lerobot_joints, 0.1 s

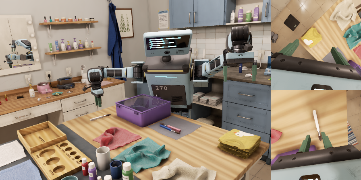R joints 133 81 -97 111 -86 96 -113, 429 -448 113, -1 0 -100, -59 -80 1, 38. L joints 153 38 -99 43 96 -103 9, 633 449 365, 25 3 -97, 10 -100 0, 110. Torso joints 365. Base. Camera 1699 342 619, -90 -35 -27, -34 94 -7
{"right_j1.pos": 133.2, "right_j2.pos": 81.0, "right_j3.pos": -96.6, "right_j4.pos": 111.2, "right_j5.pos": -85.6, "right_j6.pos": 95.7, "right_j7.pos": -113.2, "right_grip.pos": 34, "left_j1.pos": 152.9, "left_j2.pos": 38.4, "left_j3.pos": -98.8, "left_j4.pos": 42.7, "left_j5.pos": 96.3, "left_j6.pos": -102.8, "left_j7.pos": 9.1, "left_grip.pos": 100, "t1.pos": 365.3, "forward.pos": 0.0, "left.pos": 0.0, "turn_left.pos": 0.0}

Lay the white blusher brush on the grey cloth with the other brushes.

{"right_j1.pos": 132.0, "right_j2.pos": 82.3, "right_j3.pos": -97.0, "right_j4.pos": 111.0, "right_j5.pos": -86.8, "right_j6.pos": 94.5, "right_j7.pos": -115.4, "right_grip.pos": 34, "left_j1.pos": 152.9, "left_j2.pos": 38.3, "left_j3.pos": -98.8, "left_j4.pos": 42.7, "left_j5.pos": 96.2, "left_j6.pos": -102.7, "left_j7.pos": 9.1, "left_grip.pos": 100, "t1.pos": 365.4, "forward.pos": -0.2, "left.pos": 0.0, "turn_left.pos": 0.0}
